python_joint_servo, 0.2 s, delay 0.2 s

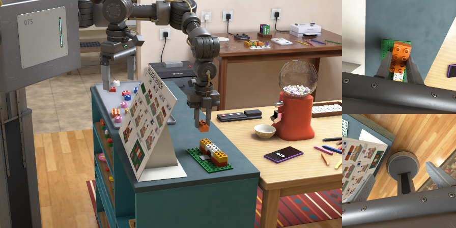R joints 141 -1 -131 108 -36 37 -161, 456 -38 363, 0 0 -100, 0 -100 0, 110. L joints 90 43 -110 91 -71 0 92, 534 361 107, -1 1 -100, 71 70 0, 30. Torso joints 777. Base. Camera 1295 -1184 803, -47 81 -36, 86 51 2
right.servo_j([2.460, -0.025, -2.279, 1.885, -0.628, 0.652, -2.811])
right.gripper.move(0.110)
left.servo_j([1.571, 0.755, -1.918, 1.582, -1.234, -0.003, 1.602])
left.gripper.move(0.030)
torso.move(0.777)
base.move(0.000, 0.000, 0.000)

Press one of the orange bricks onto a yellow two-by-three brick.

right.servo_j([2.465, -0.024, -2.277, 1.881, -0.629, 0.661, -2.813])
left.servo_j([1.568, 0.510, -1.937, 1.231, -1.226, 0.119, 1.618])
left.gripper.move(0.000)
torso.move(0.774)
